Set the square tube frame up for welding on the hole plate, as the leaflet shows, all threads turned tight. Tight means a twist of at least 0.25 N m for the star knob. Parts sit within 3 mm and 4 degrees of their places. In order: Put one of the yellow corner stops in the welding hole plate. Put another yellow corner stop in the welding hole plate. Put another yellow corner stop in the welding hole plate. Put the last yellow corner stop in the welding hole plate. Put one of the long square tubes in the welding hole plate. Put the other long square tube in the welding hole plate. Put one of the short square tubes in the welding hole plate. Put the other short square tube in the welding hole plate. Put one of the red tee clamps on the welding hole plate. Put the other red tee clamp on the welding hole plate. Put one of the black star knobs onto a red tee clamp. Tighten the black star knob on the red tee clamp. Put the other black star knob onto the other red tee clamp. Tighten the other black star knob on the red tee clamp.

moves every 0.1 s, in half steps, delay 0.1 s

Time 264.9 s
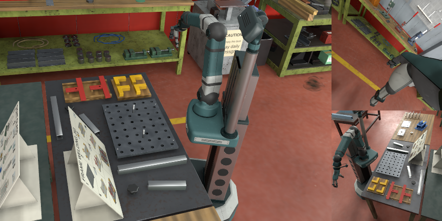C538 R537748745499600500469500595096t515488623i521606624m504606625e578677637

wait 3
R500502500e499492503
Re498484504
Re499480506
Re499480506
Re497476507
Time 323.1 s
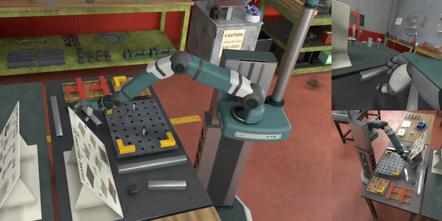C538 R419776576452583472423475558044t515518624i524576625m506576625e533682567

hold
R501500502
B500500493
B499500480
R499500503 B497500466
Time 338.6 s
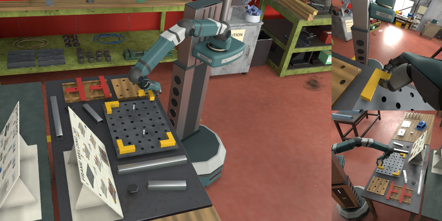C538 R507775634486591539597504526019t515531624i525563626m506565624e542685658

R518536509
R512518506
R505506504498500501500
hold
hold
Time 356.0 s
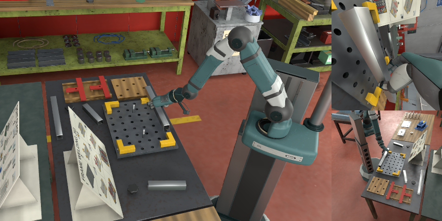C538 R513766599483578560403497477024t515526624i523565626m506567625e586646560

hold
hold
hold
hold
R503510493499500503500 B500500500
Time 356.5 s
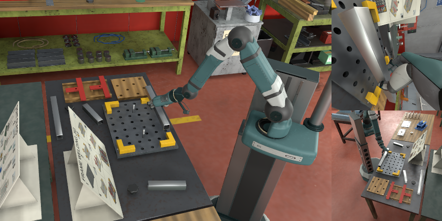C538 R513767600483578560403497478024t515526624i523565626m506567625e586646560

R504524488502500506500
R504536485501500509500
R504536485501500509500
R505528487500500507500
R504516492501500504500
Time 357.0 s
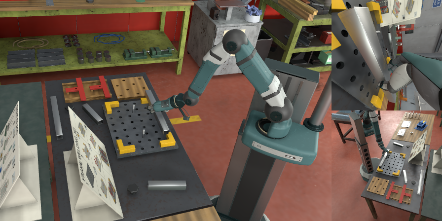C538 R514774597479577560403491477024t515526624i523565626m506567625e580652561

R502506496
hold
hold
hold
R502506499501500502500
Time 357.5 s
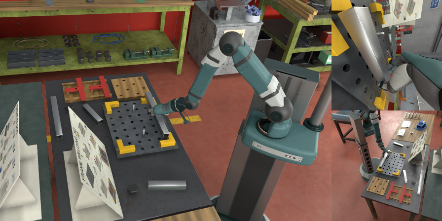C538 R514776596478576561403490477024t515526624i523565626m506567625e579653562

R502514496501500504500
R502518496
R502514496
R504508495
R504502492498500501500
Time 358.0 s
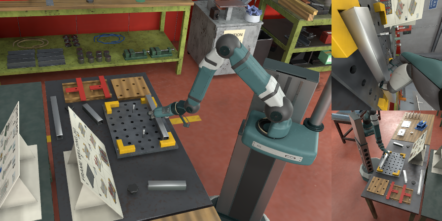C538 R514780595476576561403488477024t515526624i523565626m506567625e577656563

R503504493497500499500
R503510493498500497500
R502516496497500492500
R503518498496500491500
R507512500497500492500
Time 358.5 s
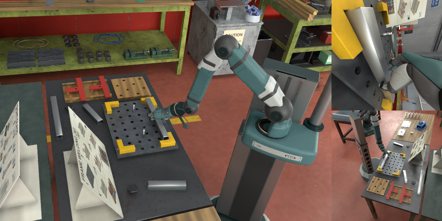C538 R514784595479578559403491478024t514527624i523565626m506567625e575658563

R511506502499500496500
R511506502501500497500
R507506500
R506504498
Rt503525492i498483494
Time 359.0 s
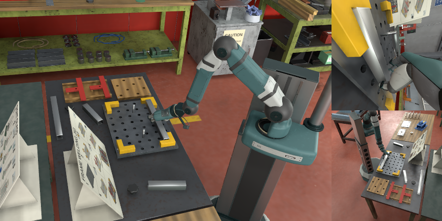C538 R515786595481579559403493478024t514527624i523565626m506567625e575659564

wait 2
R504502499t502513497i499491498m500493498
Rt500500499i500499500m500499500
Rt500498500i500502500m500502500
Rt500496500i500504500m500504500
Rt500490500i500511499m500510499
Ri500512499m500510500
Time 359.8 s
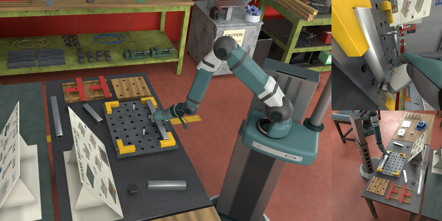C538 R516786595481579559403493478031t514524624i523569626m506571625e575659564

Rt501494501i500507499m500506500
Ri500501499m500499500
Rt501501501
Ri501499500m500498500
hold
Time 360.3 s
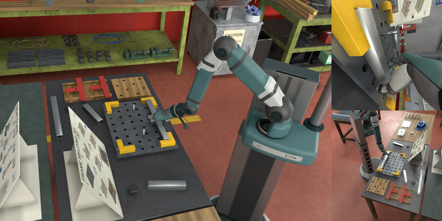C538 R516786595481579559403493478045t515517625i524577625m506576625e575659564

hold
R500480500t500497499i500502500m500503500
R500460500
R502444499t500497500
R501438497i500501500
R497450488498498501500
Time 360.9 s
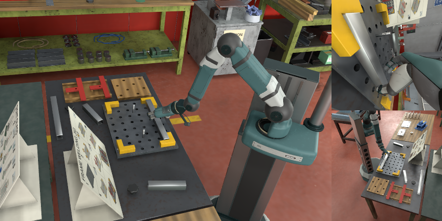C538 R516777595481579559403493478050t515514624i524579625m506579625e581651561

R494466473497496502500
R489484449496494505500
R487494429494492509500
R485498401491488511500
R486500381487486513500
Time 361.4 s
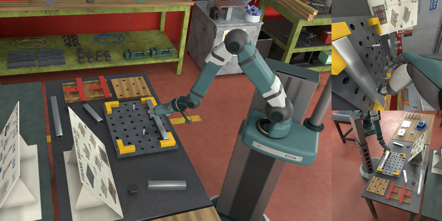C538 R513771583474580555404487474050t515514625i524579625m506579625e582647554

R491500368486484515500
R499502365485482513500
R505502363485482513500
R512500363482482512500
R521500364481480511500
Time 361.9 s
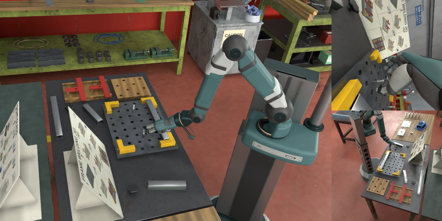C538 R512771549458582539412472462050t515514625i524579625m506579625e578648539

R529500366481480511500
R538502367478480510500
R544502373477480509500
R544502387480480506500
R540502407485484506500
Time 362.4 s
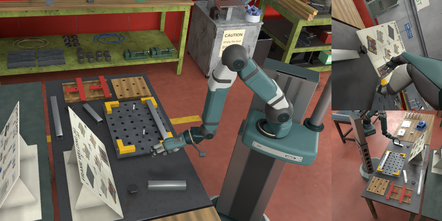C538 R521771515446583515422457454050t515514625i524579625m506579625e577651523

R532512434488488503500
R523522455491492501500
R512524475
R505522489498498501500
R502512496
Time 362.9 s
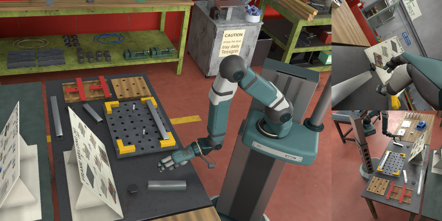C538 R526775502443582504427452452050t515514625i524579625m506579625e573657516

hold
hold
R500500500
hold
B495500500
B487500500
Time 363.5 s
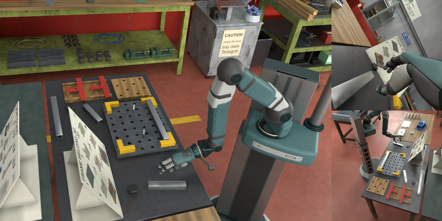C538 R527776502443582504427452451050t515514625i524579625m506579625e573657517

B478500500
B469500499
B461500498
B453500498
B446500499
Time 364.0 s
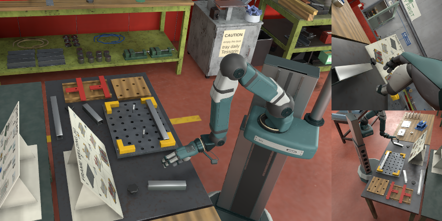C538 R532776515443582504427452451050t515514625i524579625m506579625e579657533

B440500499
B435500500
B431500500
B429500500
B428500500
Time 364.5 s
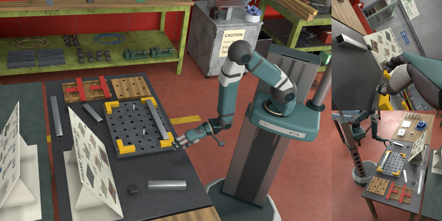C538 R545776547443582504427452451050t515514625i524579625m506579625e592657564

B428500501
B429500501
B432500501
B435500501
B440500501
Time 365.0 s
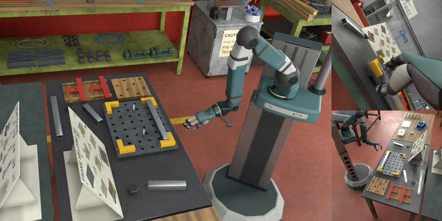C538 R559776581443582504427451451050t515514625i524579625m506579625e606657598

B446500500
B453500500
B461500500
B469500500
B478500500
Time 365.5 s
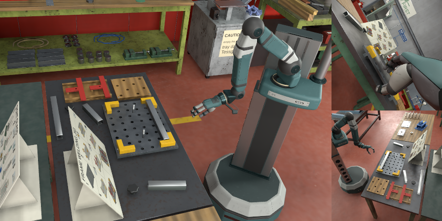C538 R569776604443582503428451451050t515514625i524579625m506579625e615657620

B487500501
B496500500
B502500496
B507500489
B511500481
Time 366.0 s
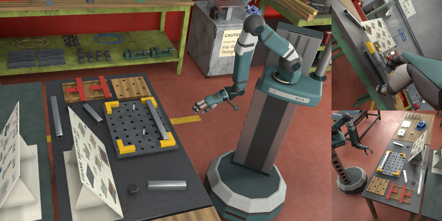C538 R570776609443582504427452452050t515514625i524579625m506579625e615657623

B516500474
B520500466
B523499459
R498500501 B526499452
R499500503 B530499447
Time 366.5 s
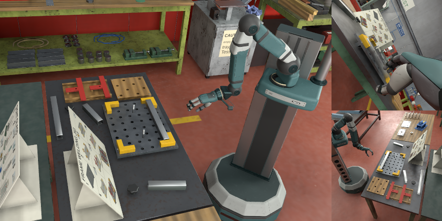C538 R561776615444582511422452461050t515514625i524579625m506579625e607657623

B533499442
B536498435
B539498429
B541497426
B543497423
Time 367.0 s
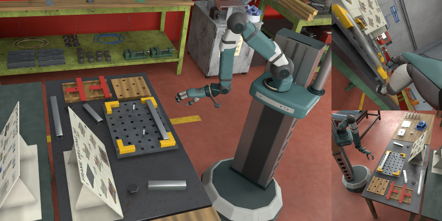C538 R546776629448582524415452480050t515514625i524579625m506579625e592657626

B545497420
B546497418
B547496415
R499500503 B548496413
B548496414
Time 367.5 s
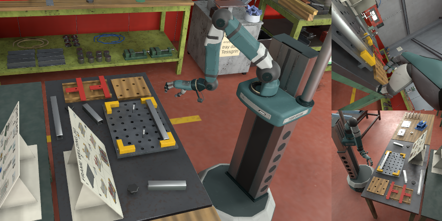C538 R532776651457582538413452507050t515514625i524579625m506579625e575657636

B548496414
B548496415
B547496416
B546496418
B544496421
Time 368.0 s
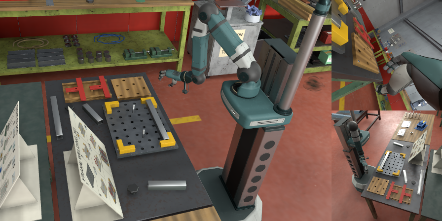C538 R525776679472582550419452534050t515514625i524579625m506579625e562657650

B543497425
B541497429
B538497432
B535497437
R502500499 B532498444
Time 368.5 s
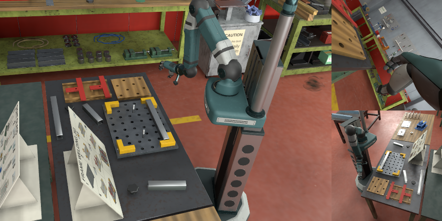C538 R526776702486582556431452554050t515514625i524579625m506579625e554657664

B529498450
B525498455
B522498461
B518499468
B514499475
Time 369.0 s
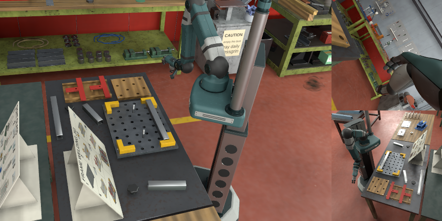C538 R530776717496582557441452565050t515514625i524579625m506579625e551657674

B510499482
R500498500 B506499488
hold
R499500498
hold
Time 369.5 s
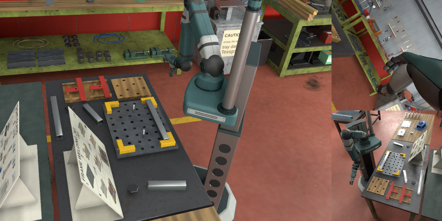C538 R531776721498582557444452567050t515514625i524579625m506579625e550657676

hold
hold
hold
hold
hold
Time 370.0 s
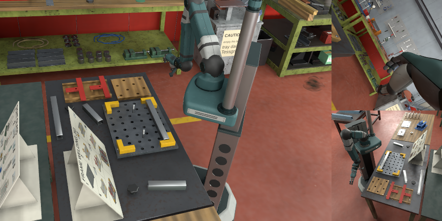C538 R531776720498582557444452567050t515514625i524579625m506579625e550657676

R481498501500496500500 B500500500
R460496501500490500500
R430496500501484502500
R404494498501480502500
R383492493501476502500
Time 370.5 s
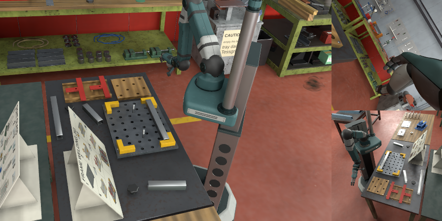C538 R521776721493582557439451562050t515514625i524579625m506579625e544657673

R375490484501474502500
R371490475501472502500
R371490467501472502500
R372492459501474502500
R375492452498474501500
